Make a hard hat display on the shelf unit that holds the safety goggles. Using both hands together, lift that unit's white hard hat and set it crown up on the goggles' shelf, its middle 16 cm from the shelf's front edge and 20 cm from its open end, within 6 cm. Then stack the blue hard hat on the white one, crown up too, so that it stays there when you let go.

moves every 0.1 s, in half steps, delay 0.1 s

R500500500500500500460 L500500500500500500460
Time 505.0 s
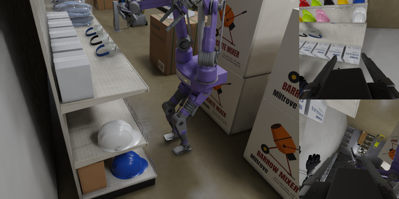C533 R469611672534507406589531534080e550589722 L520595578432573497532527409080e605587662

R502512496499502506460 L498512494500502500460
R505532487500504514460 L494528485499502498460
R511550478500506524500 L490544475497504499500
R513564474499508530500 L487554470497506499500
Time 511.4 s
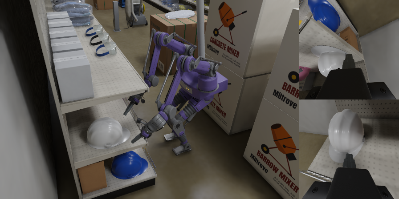C533 R458765597446567448445519582000e524647675 L476766527436577509485500401000e559655586

R496500501 L497502499
R476502504498504501500 L483506500501500504500
R452504511496508505500 L467510501501498512500
R431506516495510506500 L452514501501498516500
R419506517493510507500 L444516500503500518500
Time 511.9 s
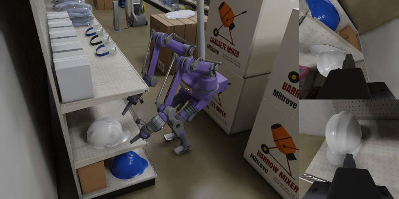C533 R452765598444565449448519583000e523649675 L473767527433574509486500401000e558658585

R411510516493512507500 L436520503504500519500
R407512513492512510500 L430520507503500522500
R407516506494514512500 L426522512503500522500
R413520497494514512500 L424522521503500522500
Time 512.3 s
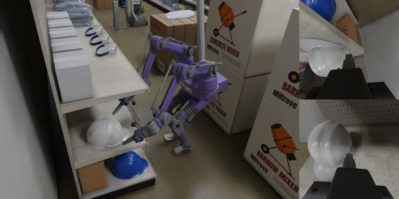C533 R433767601436559451453521586000e517657676 L459771528423563511486500401000e554669583

R431522482492510510500 L430520529501500519500
R452522470494508509500 L439516535500500514500
R476514466496506505500 L456512535501500509500
R496508466 L472506534502500506500
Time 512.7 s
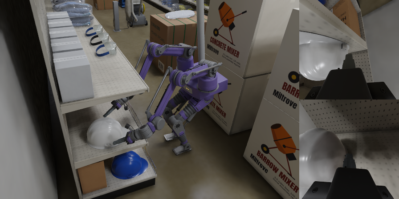C533 R418772598428552454459522589000e513670674 L444775534416552512486500401000e549681585

R507504471498502501500 L483502529
R508500473 L488500528
R509500474 L491500526
R510500479 L492500523
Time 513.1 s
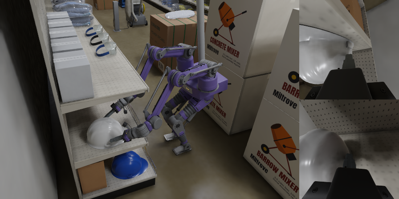C533 R418773591427550454460523589000e514674671 L439776540414550512486500401000e546681588

R509500482 L493500517
L493500517
hold
hold
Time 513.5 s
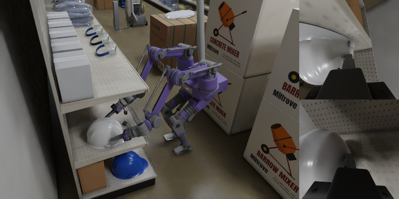C533 R418773590426551456462522590000e515675670 L439776542414550510487499401000e546680589

R511488485 L493488517
R513474486 L495476518
R519460489 L502462520
R527450493 L510454525
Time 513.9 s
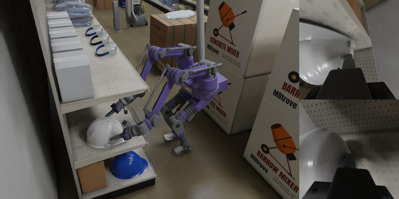C533 R418771590426551457462521590000e515672670 L439774542414550510488499401000e546677589

R542440500497498499500 L522444531503506501500
R556434507497500499500 L533436538503508501500
R568432514497500499500 L544434542503510501500
R574436515496500501500 L550438543503510501500
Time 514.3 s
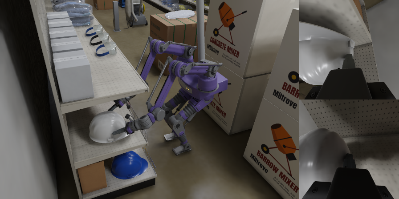C533 R425759593425551458464521591000e519659673 L445762545414550511487499401000e549664591

R572446513496500501500 L550448543503510501500
R565456509497500499500 L543458541
R542474500 L523476530
R520490491 L503492522
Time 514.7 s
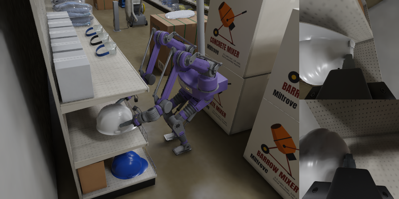C533 R438748599423551461467521592000e526644676 L457751550415551514484499401000e555649594

L493500517503506501500
hold
L494500516
R519490489 L503494522
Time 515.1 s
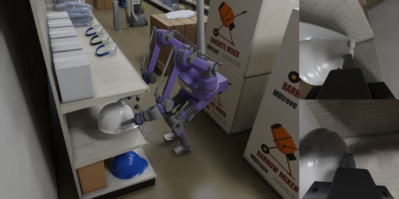C533 R440747600423551461467521592000e526643677 L458750551415551514483499401000e555648594

R539478497496496501500 L521482530503508501500
R562466508496498501500 L542468539
R580458517497500499500 L559460547503508501500
R591454522497500499500 L570456551503510501500
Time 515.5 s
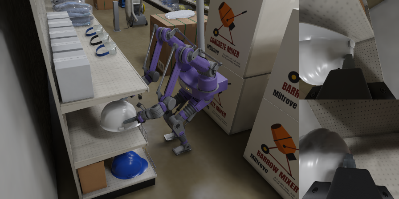C533 R446743603423551462468521592000e530638678 L463746554415551515482499402000e558643596

R595454524494500499500 L574456554503510501500
R596454523494500499500 L575454555504510502500
R596452523497500499500 L575454555504512502500
R596452523497500499500 L576454554503512501500
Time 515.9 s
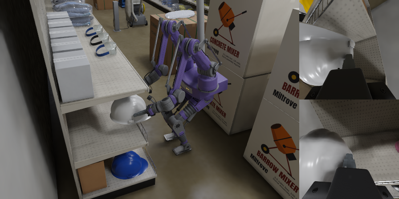C533 R464734611421551465472521594000e539626685 L480737561415550518479499402000e566631601

R596450523496500501500 L575452555503510501500
R595448524496500501500 L572450555503510501500
R592446521 L571446553503512501500
R590442520496498498500 L570442551503512501500
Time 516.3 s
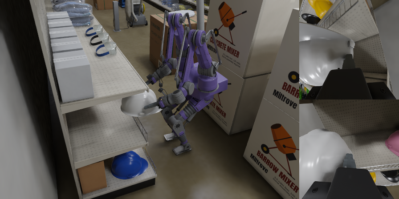C533 R484723620420550468476520595000e550616694 L497726569416550521475498403000e576620609

R587438520496500498500 L570438551504512499500
R583432518496500501500 L566434549504512499500
R578428514496500501500 L559428547504512502500
R571422511496500501500 L552420544504510502500
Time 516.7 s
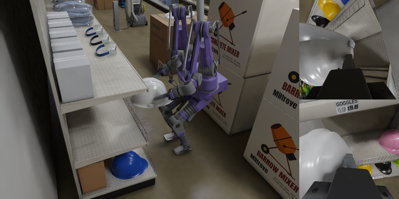C533 R501710627419551471479521596000e560608711 L513713577418551525470499405000e587611623

R565414509496500501500 L547414543503512501500
R558408506496500501500 L542410539503512501500
R552404501496500501500 L533406533504512502500
R543400495496500501500 L522402528504512502500
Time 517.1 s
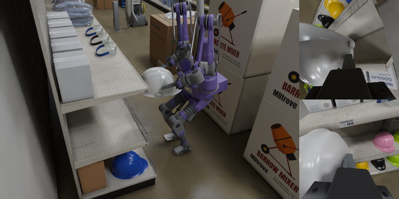C533 R515692633417551475484521597000e563606733 L524695582419551528466498406000e597606644

R532396490496502501500 L514398524504514499500
R520394486496502501500 L504396519504514499500
R506394481496500501500 L487394514504514502500
R486402473496500501500 L469400507504514502500
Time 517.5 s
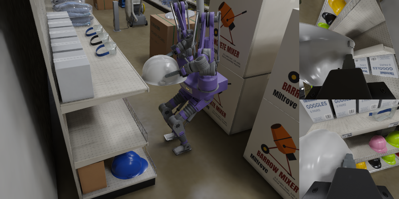C533 R521670635416551480489521597000e560609745 L528673583421551532461499408000e600606657

R462414466496500501500 L444412500504512502500
R440430459497500502500 L424430492504512502500
R423448456497500502500 L410448490
R415464454 L402464488504510502500
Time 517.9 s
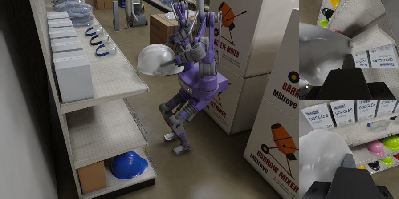C533 R513651631415551484494521598000e562608744 L518655579422551536457498410000e600606654

R409478453496496501500 L397476489
R405488454 L396484487504508502500
R402494454496496501500 L396492487
R402500454 L394498488
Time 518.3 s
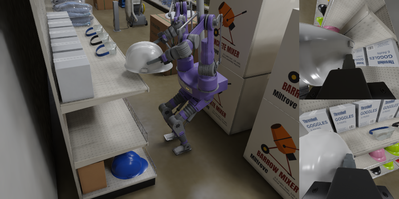C533 R493646625415550486496520598000e565606735 L497649573423551539454499411000e595606639

R402504454 L394502488504506502500
R402510454 L394506488
R404514452 L394512488
R405520454 L397518489
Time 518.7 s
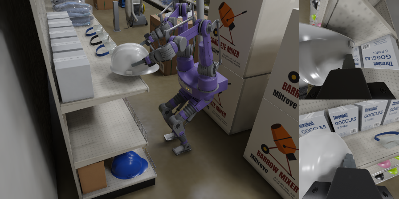C533 R471647618415550487497520598000e563606723 L474650566424551539454499411000e584611625

R409526456 L400522489
R418528459494496499500 L411526494503506501500
R436530464 L428528499
R457532469 L447528505
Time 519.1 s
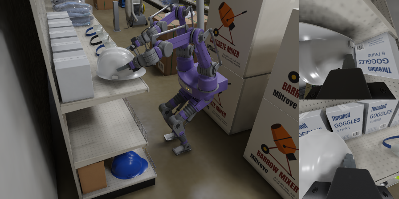C533 R451652612415550487498521598000e556609710 L454655560424551540453499412000e572621612

R476530475 L465528510502506503500
R486528480 L479526515
R495524482 L489522515
R500518483497494499500 L493514517
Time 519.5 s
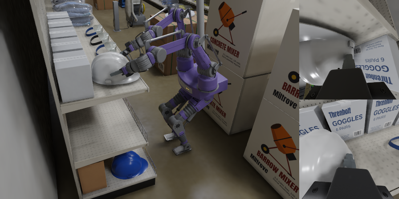C533 R443658610415550487498521598000e552612705 L446662558424551540453499412000e566627607

L496506519
hold
hold
R504500488 L496502512
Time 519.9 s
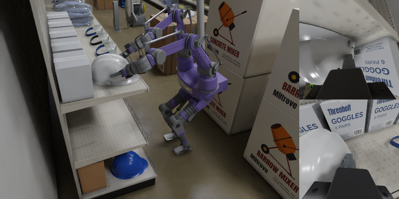C533 R443661609415550487498521598000e552612704 L446664558423550540453499412000e566627607

R504500492 L496502508
R504502499 L497502502
R502502506 L499502496
R500502514 L500502486
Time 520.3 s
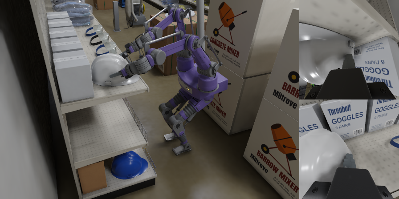C533 R444660610415550486496522598000e552612705 L446663557424550541452499412000e565628606

R503502525 L503502473
R519496531 L522494472495504503500
R534490532500498500500 L543488475486508507500
R541488528 L551488482476512512500
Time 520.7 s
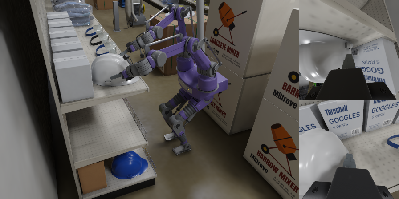C533 R446660615415550484495522597000e555610710 L449663552424550542449496414000e565631603

R538490523499498498500 L550492487473514514500
R533494519501498497500 L550494492471514515500
R537496518502496499500 L557494497469514514500
R547496519502496499500 L573496507468512513500
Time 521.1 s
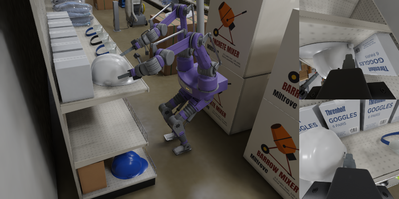C533 R454658620416551483493522597000e560607717 L460661550423550539443473422000e571625606

R557498519501494497500 L589496516468510513500
R560498517501494497500 L598498522469508512500
R561500514501492497500 L601500530470508509500
R560502512501492497500 L600502535471506508500
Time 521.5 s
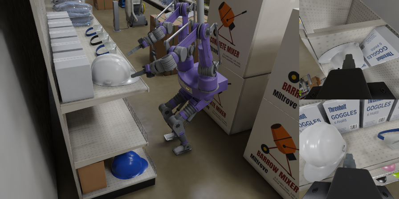C533 R467658624417552479489522597000e565606726 L480661553420551532442450436000e582614618

R560502512501492497500 L598504536471506508500
R557502509501492497500 L597504538472506505500
R553502507502494496500 L591504537475504503500
R546502507502494496500 L578504531478504503500
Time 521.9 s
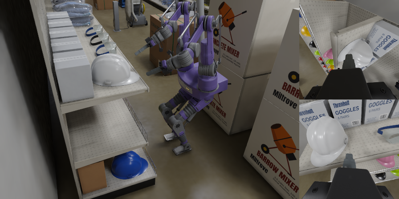C533 R479658626420554474484522596000e569606736 L501661562419553524443434451000e594607637

R538502505 L562504525482504503500
R519502504499498498500 L535502515
hold
R499502498 L499500498500500500500
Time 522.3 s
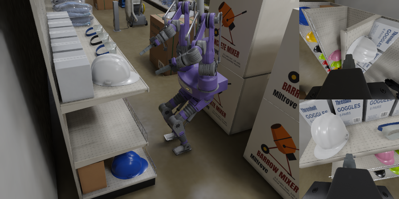C533 R486658628421555472482522596000e570606741 L512662566418554520443429459000e599606649

hold
L500500500
R500506500e500506500 L500506500e500506500
R500516500e500516500 L500518500e500516500
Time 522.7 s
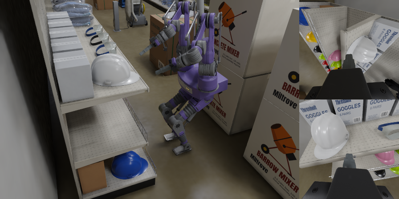C533 R486659627421555472482522596000e570606741 L512662566418554520443429459000e599606649

R500528500e498528501 L500528500e498528501
R500538500e498536501 L500538500e497536499
R500548500e497540499 L500548500e496540498
R500552500e497540499 L499552498e496542498
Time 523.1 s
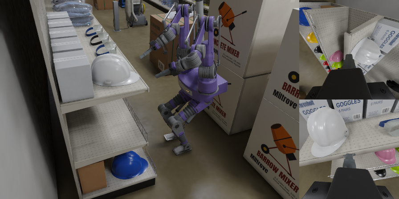C533 R486666627421555473482522596000e570612741 L512669566418554520443429459000e598611649

R499546498e496542501 L499546498e496542501
R497540499e494542502 L500540500e495542503
R498540501e494544502 L500540500e495542503
R500542500e492544503 L498542501e494544502
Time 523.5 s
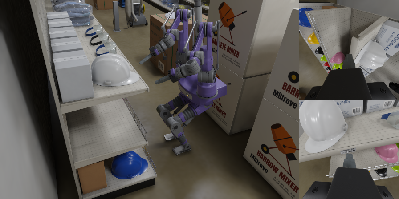C533 R486676627421555473482522596000e568621741 L512680566418554520443429459000e597620649

R500544500e492546503 L498542501e492546503
R500542500e491546504 L499542498e492546503
R499538498e491546504 L499538498e492546503
R499538498e491546504 L500538500e492546506
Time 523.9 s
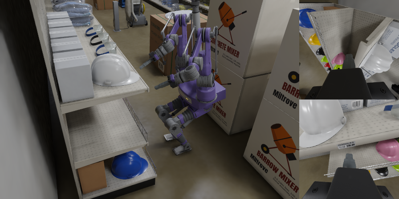C533 R486686627421555473482522596000e567631742 L512689566418554520443429459000e596630649

R500540500e489546505 L500542500e491546504
R500538500e489546505 L500540500e491546504
R500538500e489546505 L500536500e492544506
R500538500e489544505 L501536502e492542506
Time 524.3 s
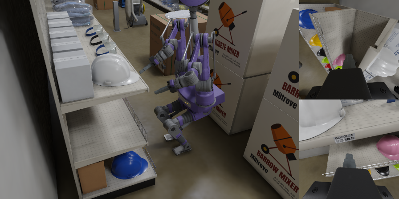C533 R485694627421555472482522596000e564641743 L512698566418554520443429459000e594640650

R501536502e489542505 L501536502e491540504
R501532502e492540506 L500534500e492538503
R503526501e493536505 L502528499e493534505
R502518499e495524503 L503518501e497522502
